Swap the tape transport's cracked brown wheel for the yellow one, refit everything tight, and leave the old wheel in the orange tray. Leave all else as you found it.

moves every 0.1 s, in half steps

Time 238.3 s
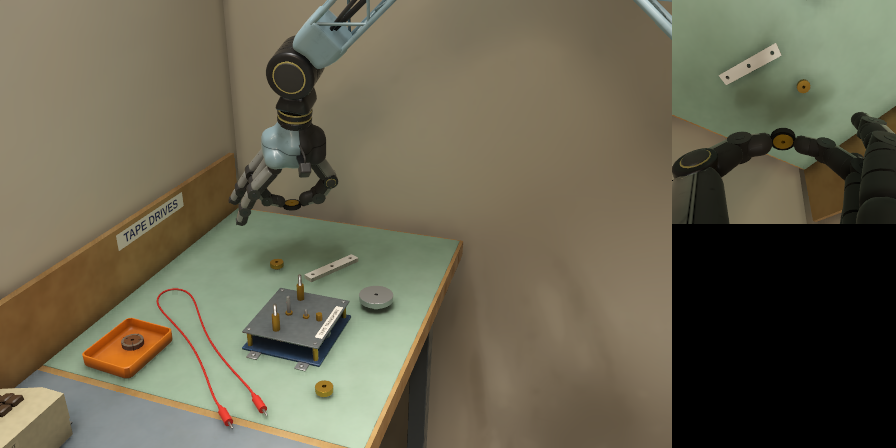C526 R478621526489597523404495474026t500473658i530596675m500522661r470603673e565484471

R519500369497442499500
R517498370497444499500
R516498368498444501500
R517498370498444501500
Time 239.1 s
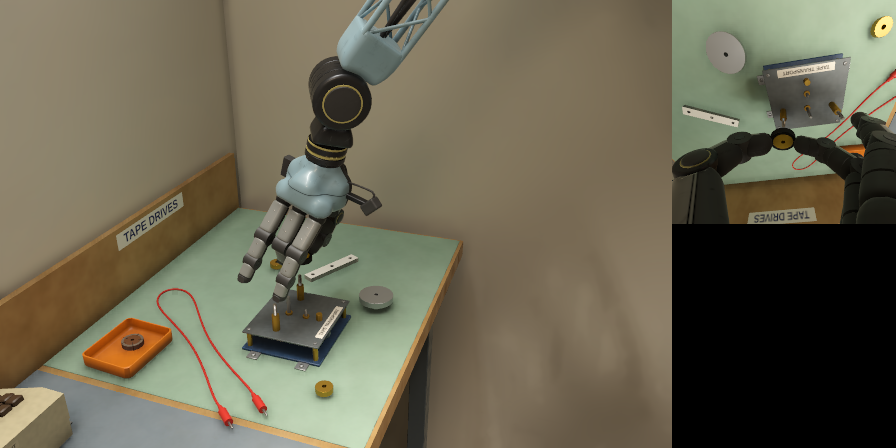C526 R485622474476597509450496413026t500473658i530595676m500522661r470603673e578469461

R509536407497460499500
R506550448497476499500
R502554482
R501550497
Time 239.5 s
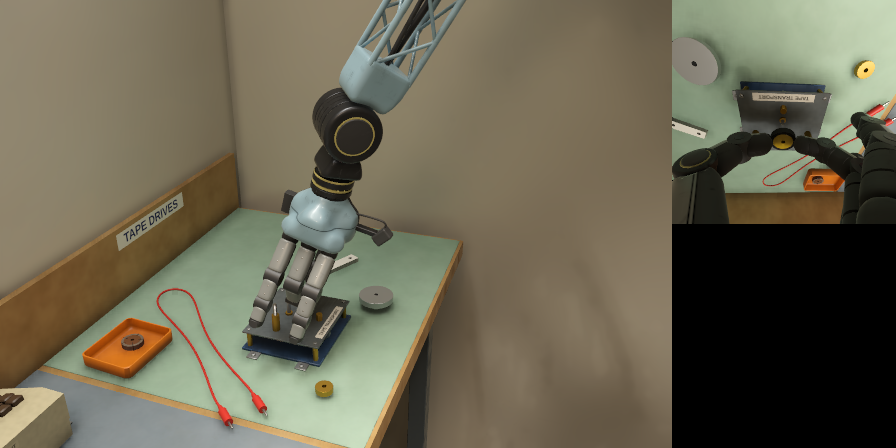C526 R486631464475597505464495407026t500473658i530595676m500522661r470603673e573471460

R500536500
R500516500500500500500
hold
hold
R501500502
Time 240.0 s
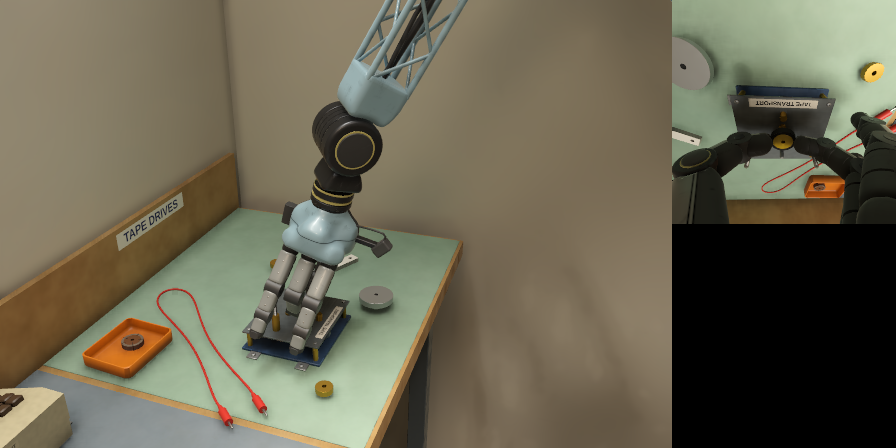C526 R486634464475597505464495407026t500473658i530595676m500522661r470603673e570474460

hold
hold
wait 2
R502500499
R504502499
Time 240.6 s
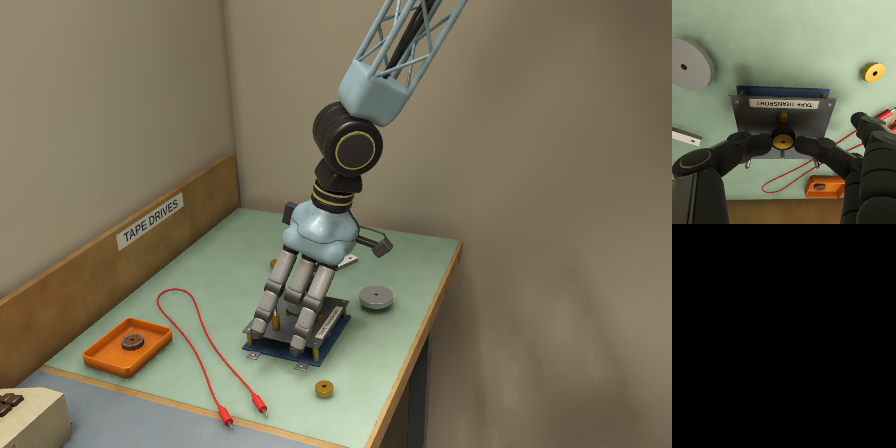C526 R486635464475597505464495407026t500473658i530595676m500522661r470603673e570474460

hold
R500502500
R500506500
R500510500
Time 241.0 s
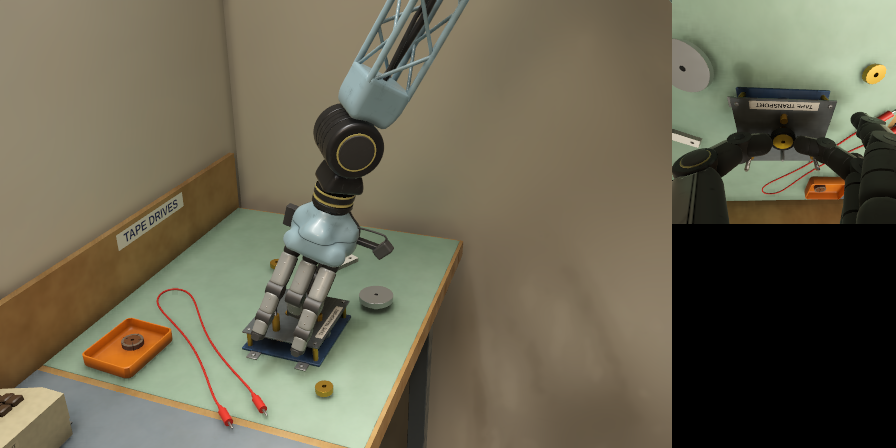C526 R487636464475597505464495407026t500473658i530595676m500522661r470603673e569474460

R500512500
R500512500
R500512500
R502510499
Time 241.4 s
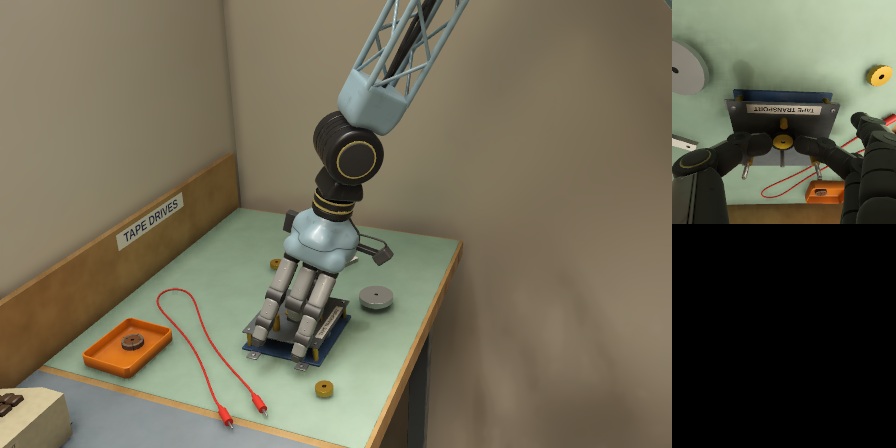C526 R487638464475597505464495407026t500473658i530595676m500522661r470603673e568475460

R502506499
hold
Ri500499501m500488493
hold
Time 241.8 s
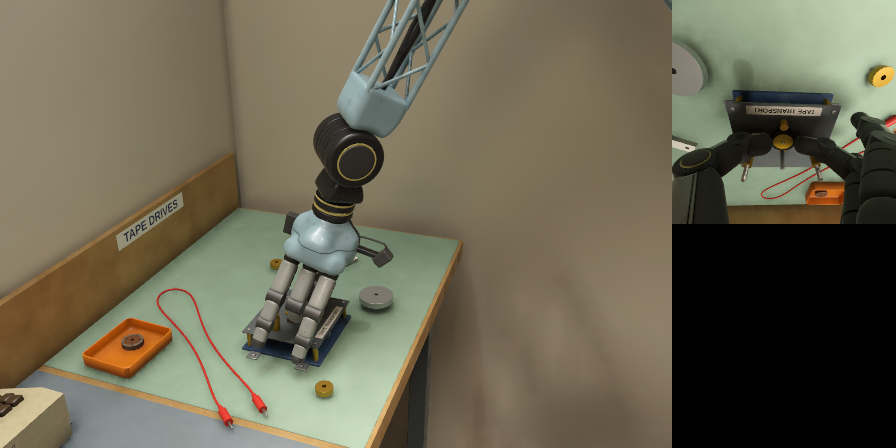C526 R487638464475597505464495407026t500473658i530595676m500522660r470603673e567475459

Rt500506498m500489495
Rt500503499m500495498
Rt500499500i500501499m500500501
Ri500501499m500501500
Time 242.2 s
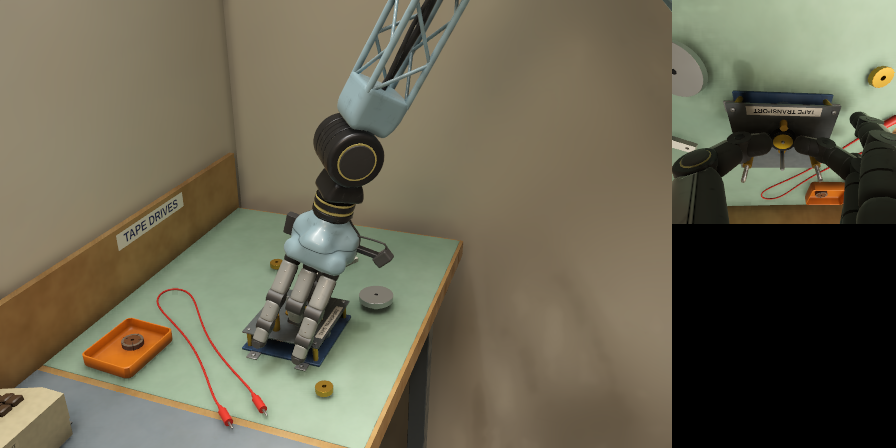C526 R487639464475597505464495407026t500473658i530595676m500522661r470603673e567475459

hold
R500500500500498500500t500498500m500502500
R498498501t500496500i500512494m500505500r500509494
R498486501500500500500t500493500i500517491m500508500r500515490
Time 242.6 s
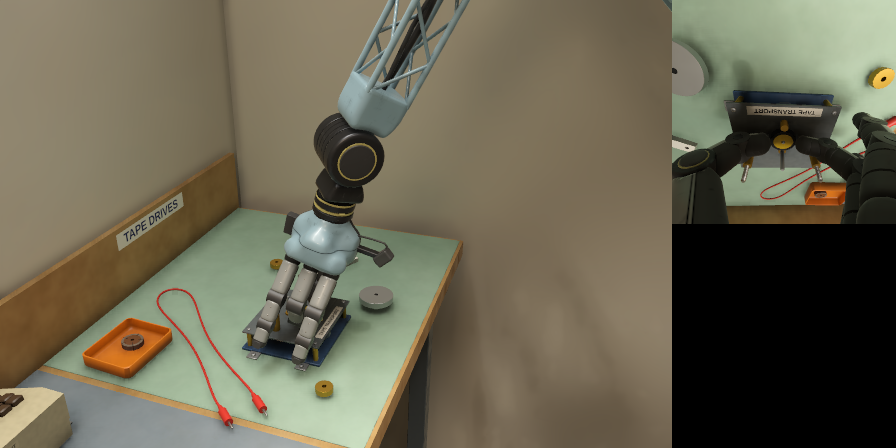C526 R487638464475597505465495407031t500471658i530601673m500525661r470607671e567475460

R500470500t500491501i500517490m500510500r500516489
R503440501500498500500t500489506i500516489m500511504r500511492e549474516
R507416506499494498500t500488512i500513490m500512510r500507494e569466525
R520424518500480496500t500492510i500510492m500509510r500505496e571472535
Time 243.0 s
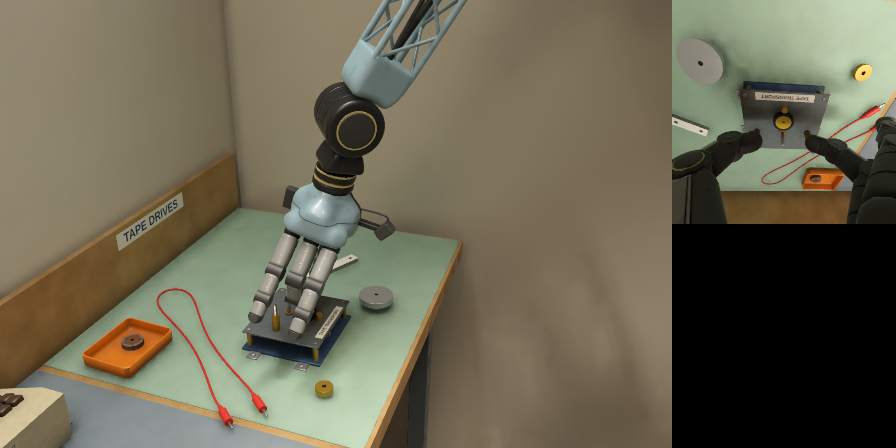C526 R488626464476597504467496406057t500459666i530620661m500539667r470621661e576471462

R534456528499464492500t500495506i500506495r500505496e559488542
R543484533498452488500t500497502e546502549
R544490537498450488500t500497502e544510554
R552492540501442487500t500500499i500501499
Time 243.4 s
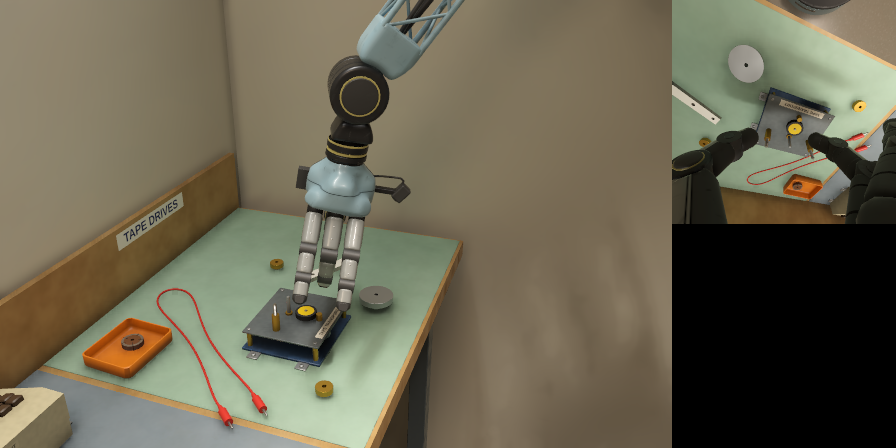C526 R496621471483598498499497400065t500454671i530624657m500542671r470624657e586469470

R565498548504428483500
R574506555506418481500
R575530557508418482500
R569558551510424486500
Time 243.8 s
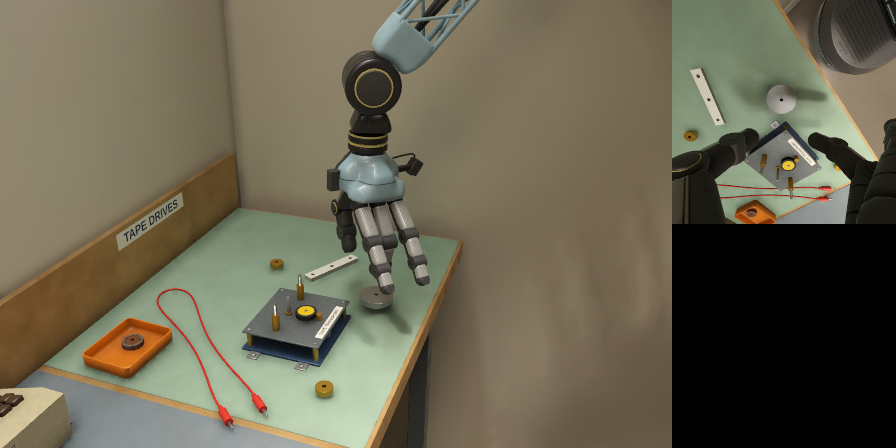C526 R511625482496600497551500414063t500456669i530624657m500542671r470624657e595474483

R546570532507450491500
R523562515504476494500
R505538502
hold
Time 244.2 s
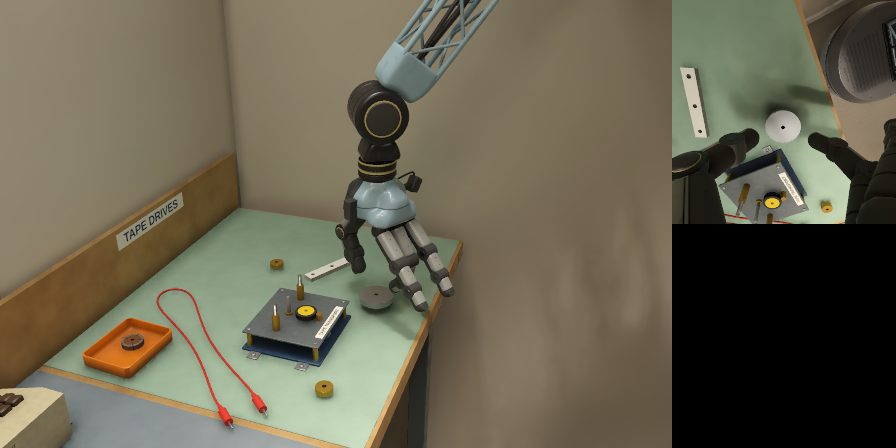C526 R515635485500600499565499424063t500456669i530624657m500542671r470624657e593480489

hold
hold
hold
R502522499
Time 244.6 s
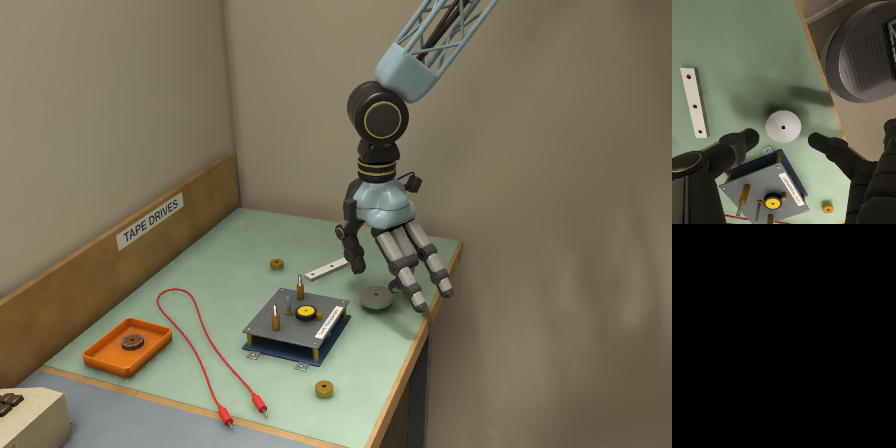C526 R515635485500600499565500424063t500456669i530624657m500542671r470624657e592480489

R502542499
R502552499
R499542498
R502524499
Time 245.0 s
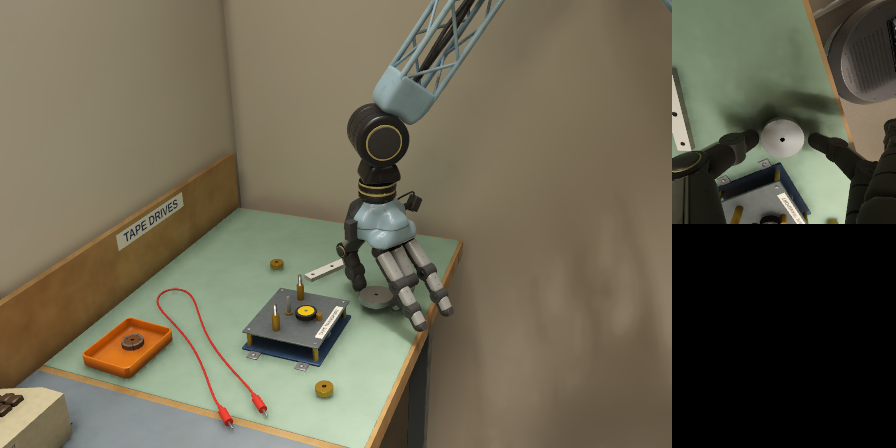C526 R515645484500600499565499424063t500456669i530624657m500542671r470624657e587485491

R500508500
R500500500
hold
R500500500502500499500
hold
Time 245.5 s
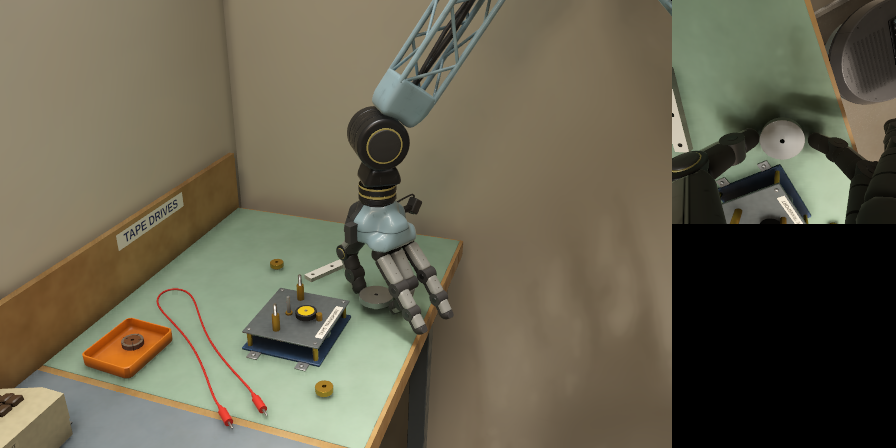C526 R515645485500600500565500424063t500456669i530624657m500542671r470624657e587485491

hold
Rt500504495m500496495
Rt500507495i500500501m500495499
Rt500513497i500496503m500482496r500496503
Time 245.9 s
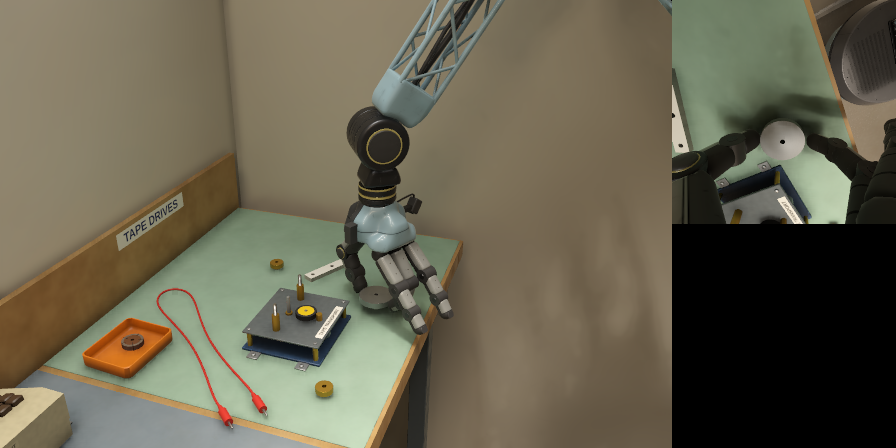C526 R515645485500600500565500424057t500459666i530625657m500539668r470624657e586485491

Rt500498502i500500501m500499497r500500499
Rt500502502i500499501m500494498r500499500
Rt500514497i500496504m500480493r500496503
Rt500525492i500492506m500467488
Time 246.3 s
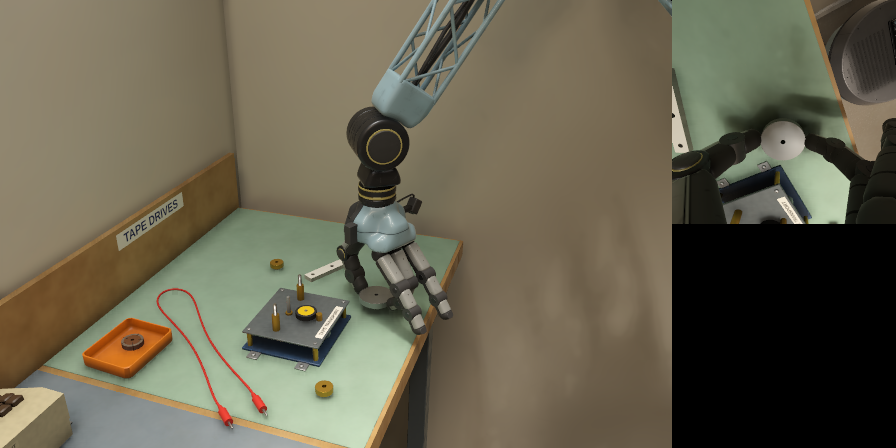C526 R515645485500600500565500424052t500460667i530623658m500535668r470622658e586485491

Rt500522493i500492506m500470489r500493506
Rt500520491i500492506m500473488r500492506
Rt500518492i500492505m500474489r500492506
Ri500492505m500475489r500492505
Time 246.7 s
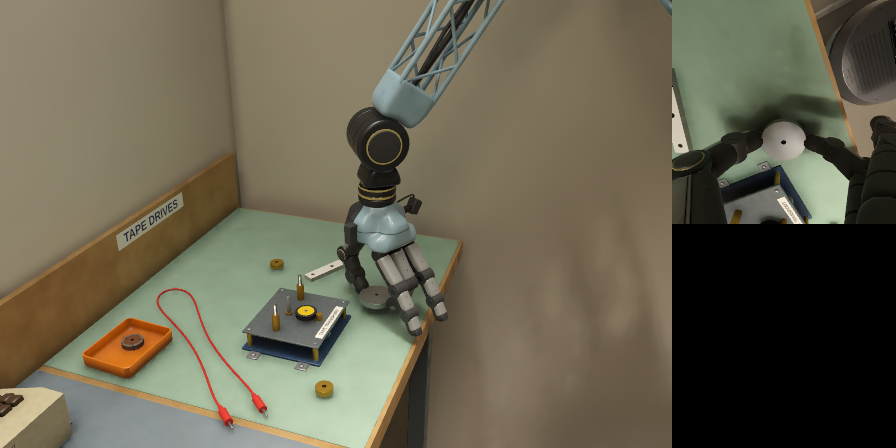C526 R515645485500600500565500424050t500462666i530613666m500535667r470613666e586485491

R500486500t500516493i500492505m500476490r500492505
R500466500t500515494i500492505m500477491r500492505
R495436498t500514495i500492505m500478492r500492505
R485406493500504500500t500513495i500492504m500479492r500492504
